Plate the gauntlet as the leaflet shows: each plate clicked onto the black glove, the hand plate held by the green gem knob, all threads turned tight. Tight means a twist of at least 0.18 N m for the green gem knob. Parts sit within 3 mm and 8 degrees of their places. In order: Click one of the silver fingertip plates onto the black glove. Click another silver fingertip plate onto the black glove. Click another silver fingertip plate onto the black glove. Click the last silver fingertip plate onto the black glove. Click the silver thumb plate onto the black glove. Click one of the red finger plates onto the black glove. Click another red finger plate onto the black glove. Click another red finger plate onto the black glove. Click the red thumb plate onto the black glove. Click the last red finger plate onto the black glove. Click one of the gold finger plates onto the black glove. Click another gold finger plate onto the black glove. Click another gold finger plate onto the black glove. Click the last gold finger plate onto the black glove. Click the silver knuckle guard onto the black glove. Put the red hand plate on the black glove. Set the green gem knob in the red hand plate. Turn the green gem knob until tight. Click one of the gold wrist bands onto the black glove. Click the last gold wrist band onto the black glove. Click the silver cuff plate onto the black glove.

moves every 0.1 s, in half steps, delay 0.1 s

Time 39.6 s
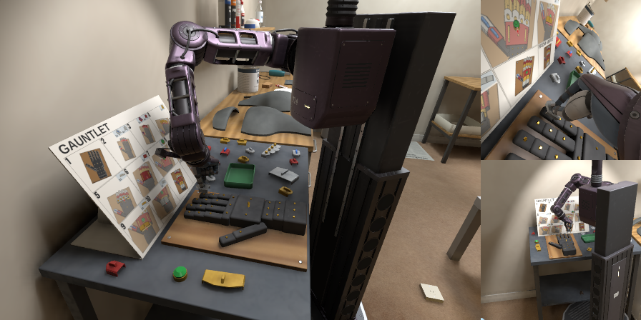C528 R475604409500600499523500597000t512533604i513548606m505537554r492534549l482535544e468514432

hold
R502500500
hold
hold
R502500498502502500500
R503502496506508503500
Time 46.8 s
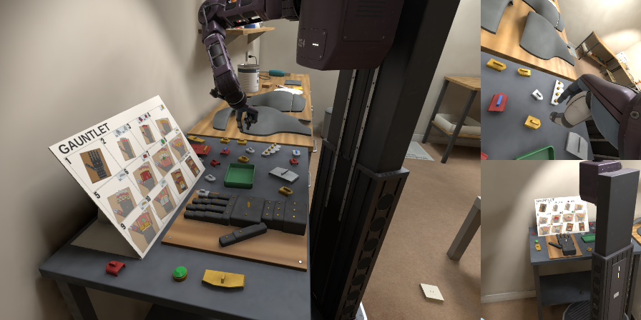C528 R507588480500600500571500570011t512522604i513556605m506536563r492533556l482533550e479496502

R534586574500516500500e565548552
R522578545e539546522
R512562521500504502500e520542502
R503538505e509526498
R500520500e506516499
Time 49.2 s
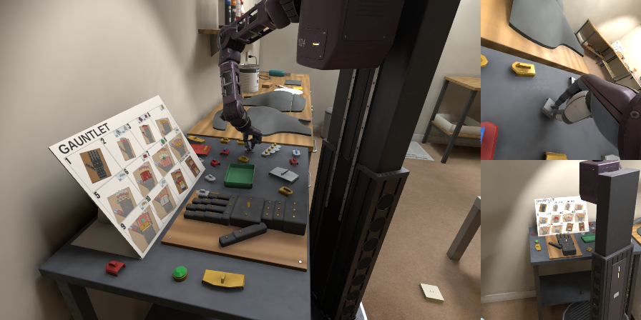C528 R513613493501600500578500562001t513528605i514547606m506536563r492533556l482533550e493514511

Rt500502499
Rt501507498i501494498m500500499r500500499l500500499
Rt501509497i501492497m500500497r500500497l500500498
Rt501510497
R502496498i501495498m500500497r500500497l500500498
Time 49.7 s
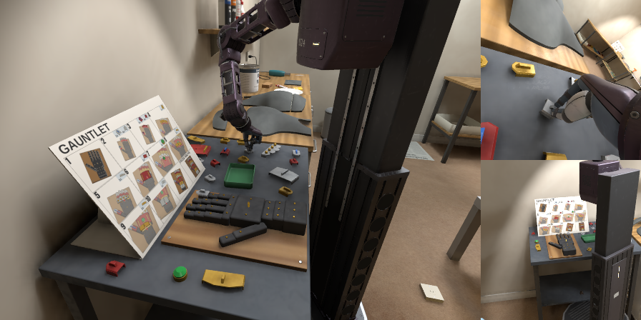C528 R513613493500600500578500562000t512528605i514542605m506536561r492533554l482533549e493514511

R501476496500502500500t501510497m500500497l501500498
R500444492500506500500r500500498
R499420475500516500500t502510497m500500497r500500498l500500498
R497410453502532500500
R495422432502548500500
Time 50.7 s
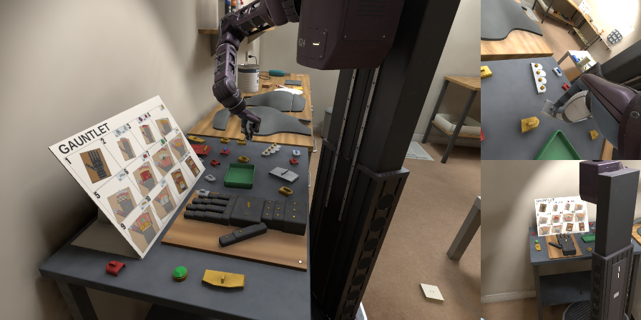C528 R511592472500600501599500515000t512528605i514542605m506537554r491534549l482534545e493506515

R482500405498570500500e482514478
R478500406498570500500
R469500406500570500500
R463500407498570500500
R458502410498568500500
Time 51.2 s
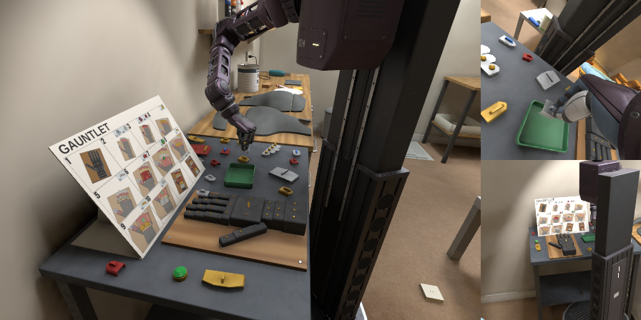C528 R506592450500600501591500458000t512528605i514542605m506537554r492535549l482535544e489509509

R454502412498570502500
R447500414500570502500
R441500415500568502500
R435500418500568500500
R433500418498566500500
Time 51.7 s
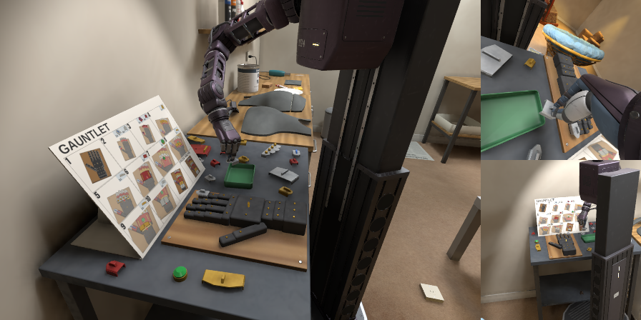C528 R493593428500600501549501413000t512528605i514542605m506537554r492535549l482535544e485515501

R430502419498566502500t503510497i500496499
R430506419498566502500
R433518424500564502500
R439534429500560502500
R452546444500548502500
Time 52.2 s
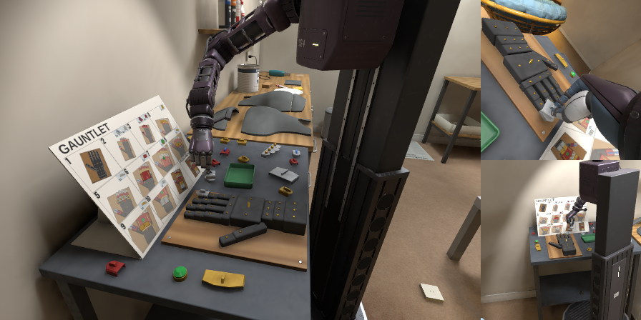C528 R476595409500600501497501400000t513529605i514544606m506537554r492535549l482535544e484526491

R470550466500530502500
R487542483500514502500
R497528493500506502500
R499512496
hold
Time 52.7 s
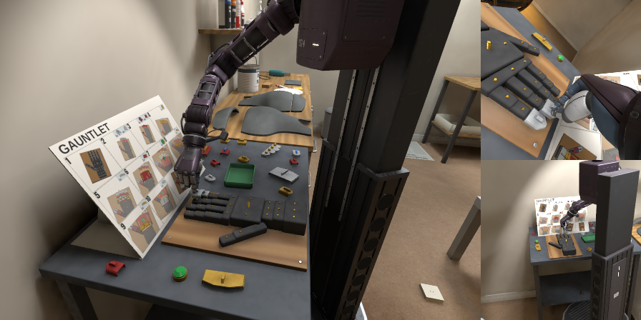C528 R470604403500600501479501402000t513530605i514544606m506537554r492535549l482535544e486533485

hold
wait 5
R504500501
hold
R502500498
hold
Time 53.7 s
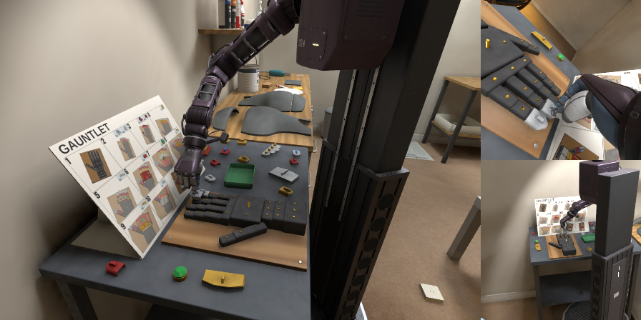C528 R470604403500600500478500402000t513530605i514544606m506537554r492535549l482535544e487533485

Rt501509497i501493497
hold
R500502498498500500500
R499504496496500499500i501495498
R497508493496500497500
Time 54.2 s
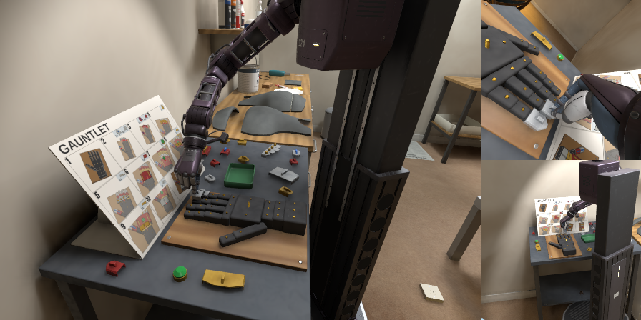C528 R470604403500600500478500402000t513529605i514542605m506537554r492535549l482535544e487533485

R499512494
R501512496
R502512498
R502512498
R502512498
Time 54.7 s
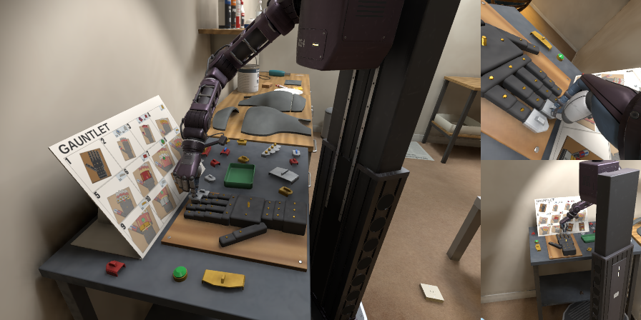C528 R470607402501600498478499402000t513529605i514542605m506537554r492535549l482535544e487534484

R502512500
R502516500
R502520500
R502524498
R502528500t501509498i501494498
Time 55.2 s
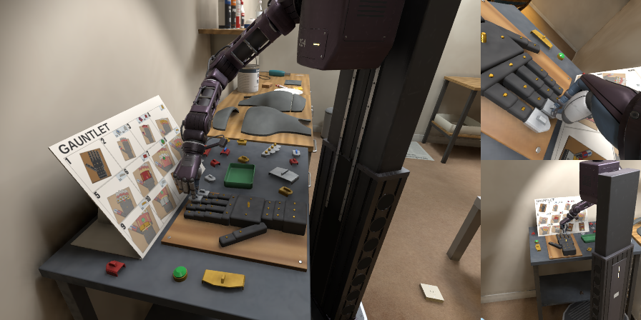C528 R469608402501600498478498402000t513529604i514542605m506537554r492535549l482535544e487534483

R498502498500500500500
R500502498
hold
hold
hold
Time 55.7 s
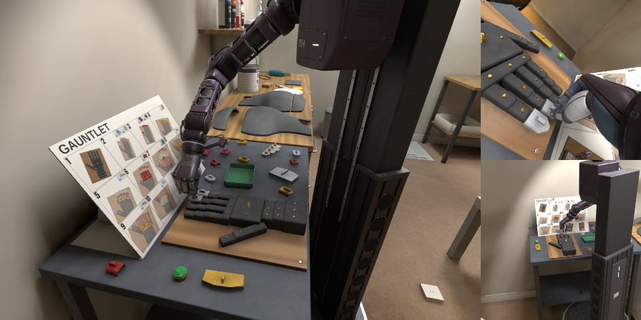C528 R469608402501600498478498402000t513527605i514541605m506537554r492535549l482535544e487534483

hold
R502502500i501495498
R504494503t500504499i500498499
R502464511502508500500t500499500i500501500
R501434525502518500500t500497500i500502501
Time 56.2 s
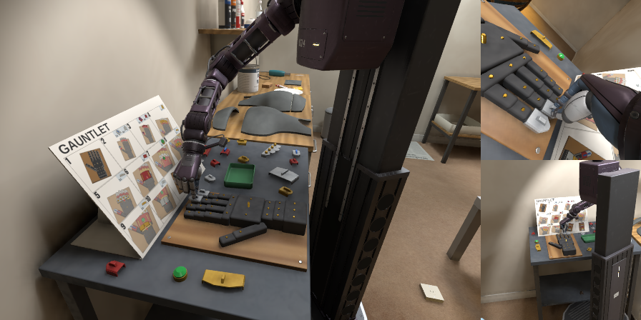C528 R470608402501600498478498402000t513528605i514543605m506537554r492535549l482535544e487534483

R503422556500536500500t500494500i499505501
R506436583500552500500t500485500i498522501m500499504r500499503l500499503
R505460599502564500500t500490500i498519501m500500505r500499504
R504480603502570500500t500496500i499513499m500500505r500499503l501499504
R504494605502572500500m500500502r500500502l501499503
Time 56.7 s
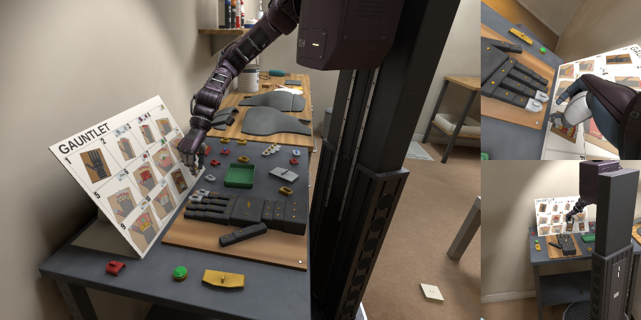C528 R470593419501600499443499418019t512516605i513559606m506537558r492534552l482534546e500531504

R504498607502570502500m500500502r500500502
R504500607502570502500
R504500605502570500500m500500502r500500502l500500501e546472548
R504500607502572500500l500500501
R502500606502572500500
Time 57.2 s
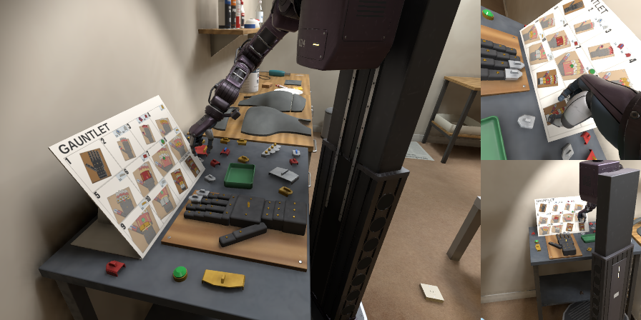C528 R471593445500600499407500463018t513518605i513561606m506537561r492534554l482533549e513526516

R500502606502572500500m500500501r500500501
R492510602502568500500
R470538580502548500500
R449564553502528500500
R455570524500512498500
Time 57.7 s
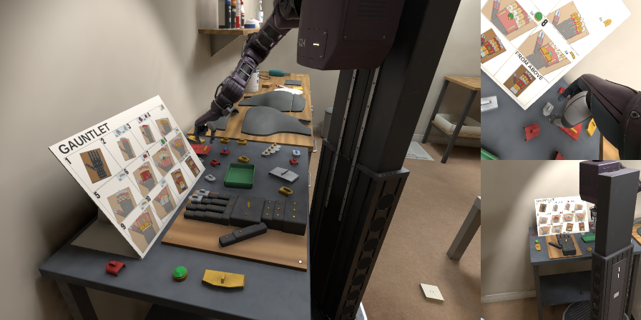C528 R468597469500600500401500514018t513518605i513561606m506537562r492534556l482533550e518524520

R476560508
R494538499
R498520498502500502500
hold
hold
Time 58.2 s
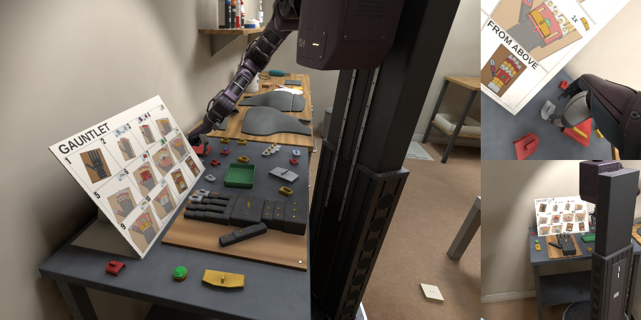C528 R463608471500600500401500517018t513518605i513561606m506537562r492534556l482533550e518530516

hold
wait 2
R500514498t500507500i500494500e495502495
R500528498
R500530498t500507500i500493500
R500520498t500506500i500493500
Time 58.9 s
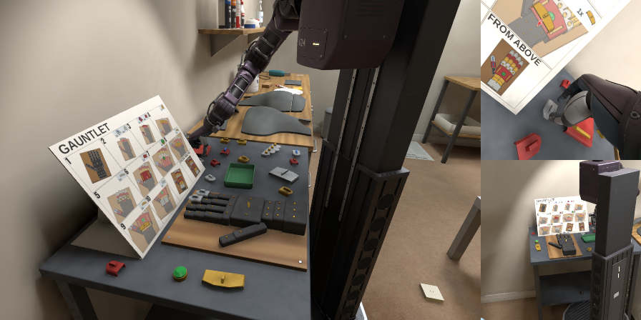C528 R463611471500600500401500517012t513522605i513557606m506537562r492534556l482533550e518531515

Rt500506500i501493500
Rt500506500i501493500
Rt500504499i501496499
Rt501508497i501491497m500500499r500500499l500500499
Rt501509496m500500497r500500497l500500498
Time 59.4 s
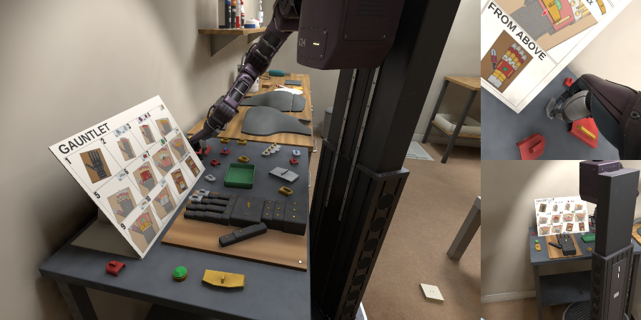C528 R463613471500600500401500517003t513528605i513550606m506537562r492534555l482533550e518532514

Rt501511497i502489497
Rm500500497r500500498l501500498
Rm500500497r500500498l501500498
hold
R500500498m500500497r500500498l500500498
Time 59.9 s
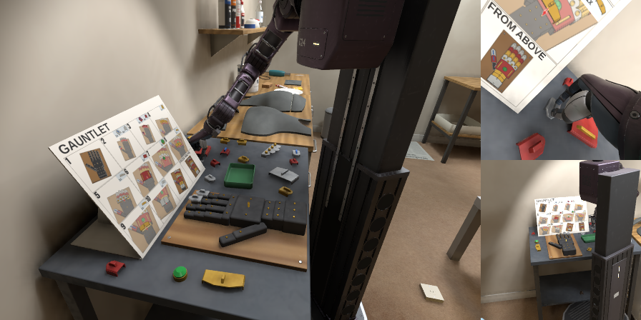C528 R463613471500600500401500517002t513529605i514550606m506537558r492534552l483533547e518532514

R500496498
R500488498
R500476498
R502462498r500501499l500501499
R505450497
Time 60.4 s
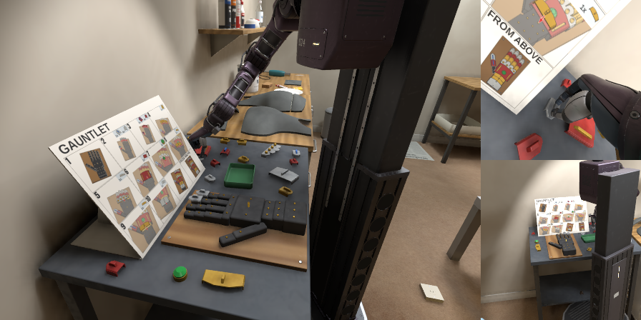C528 R463610471500600500401500517002t513528605i514550606m506537555r492534550l482533545e518531515

R522436494500498500500
R548420483500494500500
R570426467500480500500
R574452445500456498500
R568480432500438498500
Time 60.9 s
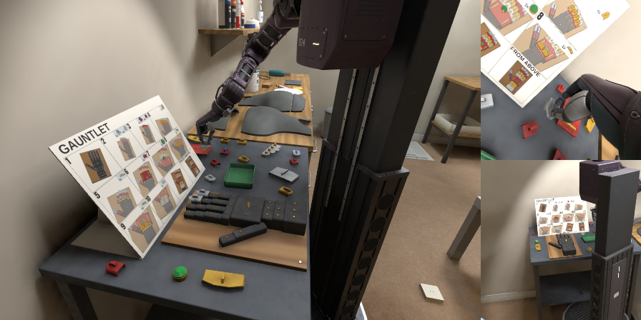C528 R474593465500600500400500503002t513528605i514550606m506537555r492534549l482534544e519520522

R562494424498428500500
R558498424498426500500
R557500426498426500500
R555500425500426500500
R551500424500426500500t502510497r500501499e474510487
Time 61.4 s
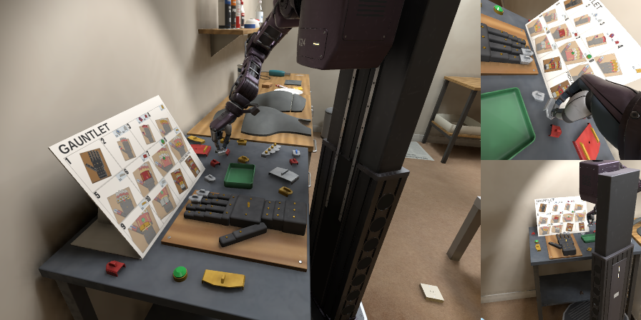C528 R487592449500600500413500451002t513528605i514550606m506537555r492534549l482534544e519521522

R543500425498426498500
R535500427498424498500
R526500430498424498500
R516500430500422500500
R505500434500422500500
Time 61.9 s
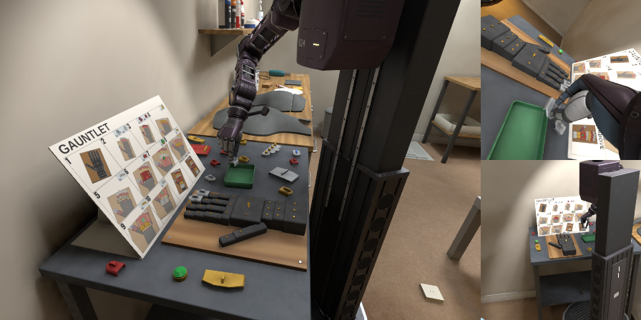C528 R497592432500600500459500409002t513528605i514550606m506537555r492535549l482534544e510524517

R495498434498422500500
R484500436498422498500
R472500437500422498500
R461500441500422500500
R450498445500424500500
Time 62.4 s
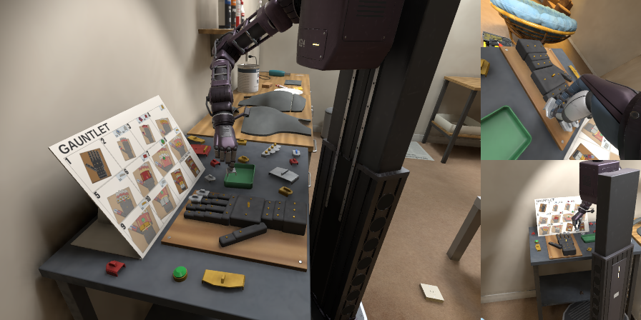C528 R493593416500600500530500405002t513528605i514550606m506537555r492535549l482534544e485521497

R441498448502424500500
R437498449500424500500
R437500449500424500500
R437504449498424500500
R439514449500426500500
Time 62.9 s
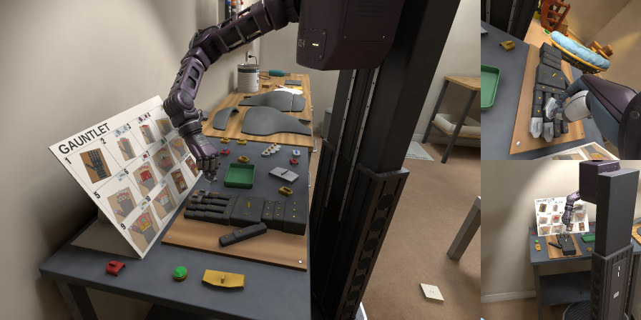C528 R479593405500600500577500436002t513528605i514550606m506537555r492535549l482534544e474518477

R442530452500430500500
R456544463500444500500e511520372
R474552477500466502500e518518400
R488544489501484504500e517512436
R496528497501492504500
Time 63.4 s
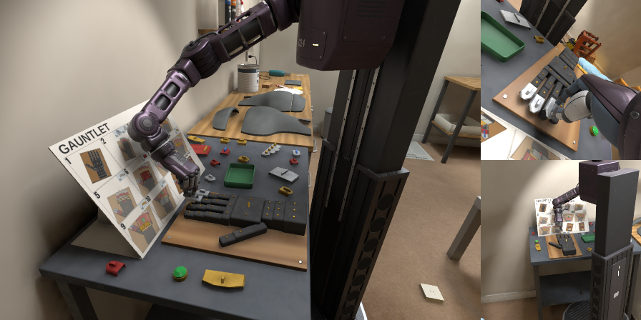C528 R468603396501600500597499477002t513528605i514550606m506537555r492535549l482534544e475524444

R500512500
R500504500
hold
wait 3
R502500498500502500500
R500504498498504498500
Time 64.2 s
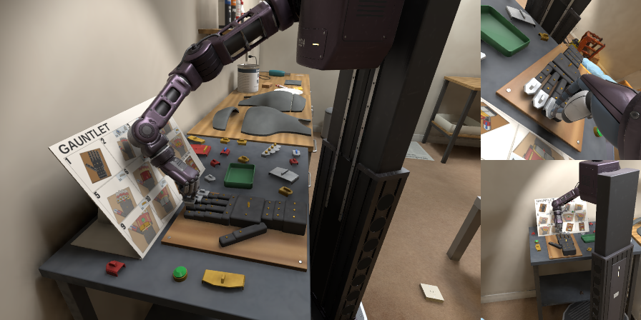C528 R467604396500600500598500479002t513528605i514550606m506537555r492535549l482534544e476525442

R501508496
R503510496
R502510498
R502512500
R502512500
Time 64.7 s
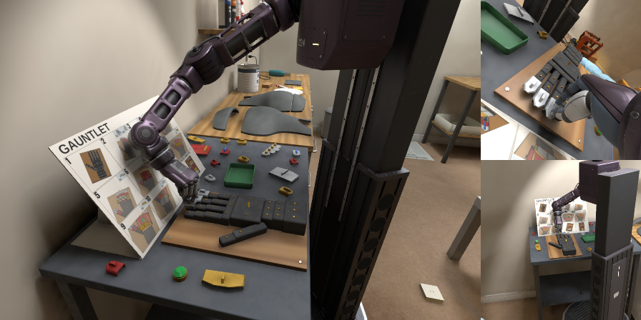C528 R467606396501600499597498477002t513528605i514550606m506537555r492535549l482534544e477527440

R502512498
R502514498
R502518498
R502522500
R502524500
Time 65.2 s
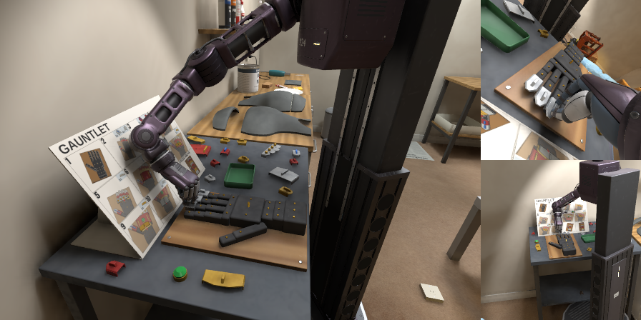C528 R467608395501600499597498477002t514528605i514549606m506537555r492535549l482534544e479527438

R498502498500500500500
hold
R498502498
Rt499508497i501489496
hold
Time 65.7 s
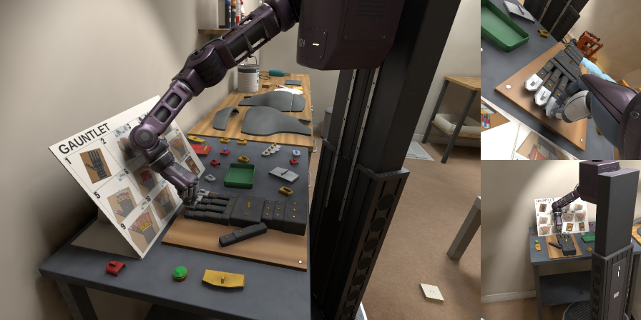C528 R467608395502600499597498477002t514529605i514551607m506537555r492535549l482534544e478527439

hold
R502502498t500508498
Rt500504499i501495499
R502496500t501500500i500501500
R503468507502494500500t500498500i500503500
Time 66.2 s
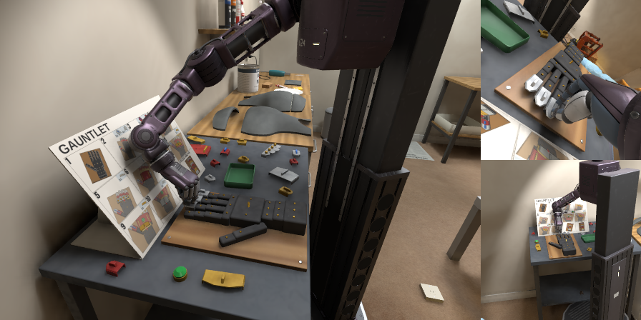C528 R467608396502600499597498477003t513528605i513551606m506537555r492535549l482534544e478527440

R507438518502486500500t500496500i499504500e462454550
R512426543500468502500t499494500i499508500m500500502r500500502l500500501e450430557
R519438569500452500500i499505499m500501503r500500503e455420550
R522458584500442500500m500500503r500500503l501498503e464424538
R525476589502438498500m499501503r499500503e474438528
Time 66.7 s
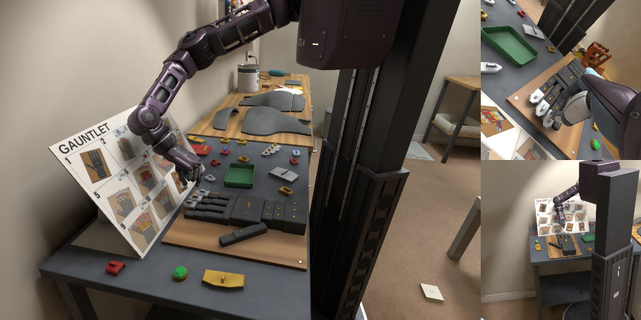C528 R469595405500600499600500501012t513523605i513557606m506537557r492535551l482534545e468512451

R525490591502436498500t500499500m499500502l500499502e484458529
R525498592502434500500i500499500m500500502r500500502l500500502e490470533
R525508592502434500500i500499500
R525520591502436500500m500500502
R521542578502444500500r500499501l500500501
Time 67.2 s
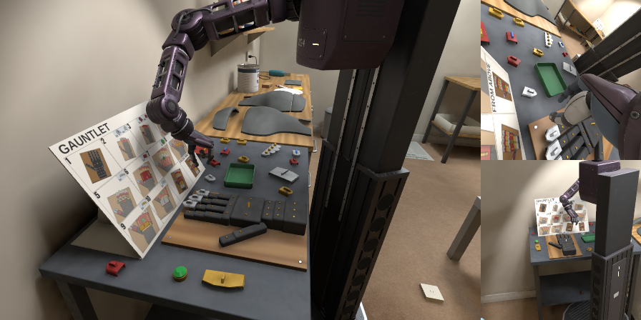C528 R475594427500600500585500552013t513522605i513557605m505537560r492535554l482532549e466505459

R516560562502456500500
R513562539502472500500m500500501
R507552518500486500500r500499501
R503532505
R502516500
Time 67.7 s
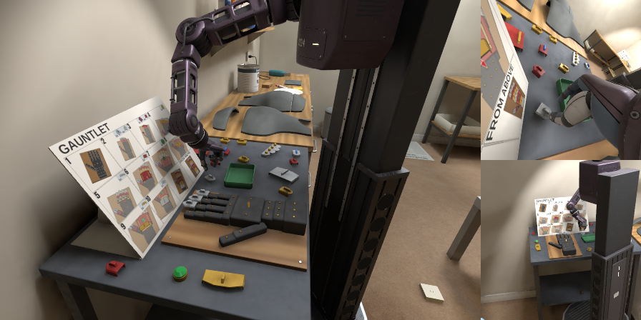C528 R478606439500600500568500573013t513522605i513557605m505537562r492534555l482532550e468512460

hold
R502502498
hold
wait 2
R502514498t500505500i500495500
R500526498
